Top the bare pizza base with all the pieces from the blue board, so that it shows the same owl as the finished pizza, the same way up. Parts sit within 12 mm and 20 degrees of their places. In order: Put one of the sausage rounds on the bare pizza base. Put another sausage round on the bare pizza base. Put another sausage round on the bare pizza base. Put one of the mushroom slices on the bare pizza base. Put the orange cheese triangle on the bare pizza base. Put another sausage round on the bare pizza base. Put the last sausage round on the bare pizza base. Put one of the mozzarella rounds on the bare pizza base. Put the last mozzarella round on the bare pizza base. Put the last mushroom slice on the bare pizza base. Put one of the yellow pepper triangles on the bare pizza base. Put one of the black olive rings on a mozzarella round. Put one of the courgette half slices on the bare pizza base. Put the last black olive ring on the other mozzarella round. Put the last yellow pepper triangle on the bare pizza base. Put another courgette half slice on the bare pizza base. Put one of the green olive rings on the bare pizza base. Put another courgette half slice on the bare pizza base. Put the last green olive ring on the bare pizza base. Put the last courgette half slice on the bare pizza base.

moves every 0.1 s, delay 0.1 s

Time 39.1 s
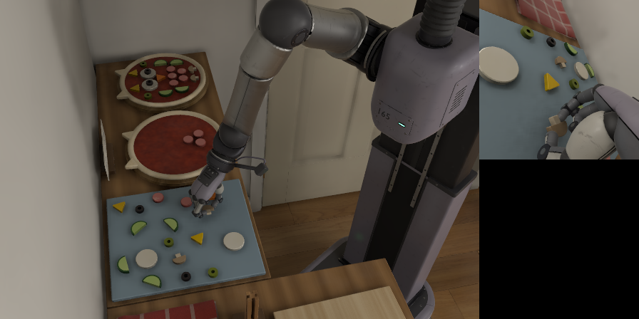C546 R483734442499600501437500422007t514525590i515553591m505537555r492534549e518621456

R499482564500459500500i501494498m500501498r500501498e469485568
R500488572499454500500e472495561
R501495576500451499500
R502499577501450499500
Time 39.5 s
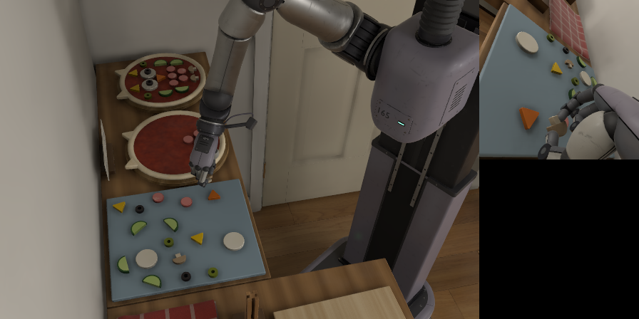C546 R482730466499600499485499401007t514525590i515552591m505538553r492535547e508618476

R502500579502450499500r499501499
R501500579501450499500
R501500576501452499500
R500501568501456499500
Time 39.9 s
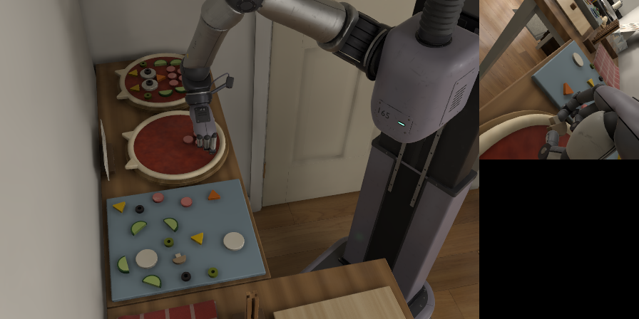C546 R482731492500600499541499409007t514525590i515552591m505538553r491536546e502625484

R500503555501464500500
R500508540501474500500
R500512525501484500500
R500514512501492500500
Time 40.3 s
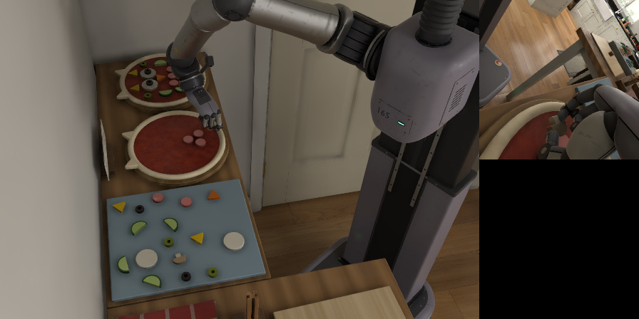C546 R481734505500600500566500425007t514525590i515552591m505538553r491536546e498633488

R500513504
R501512500
R501510500
R501508499t501504499e498505506
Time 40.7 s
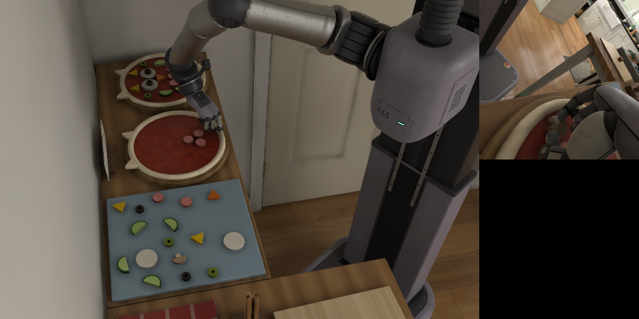C546 R481737506500600500567500426007t514525590i515552591m505538553r491536546e496636489

R500505499e499503505
hold
R501500500
hold
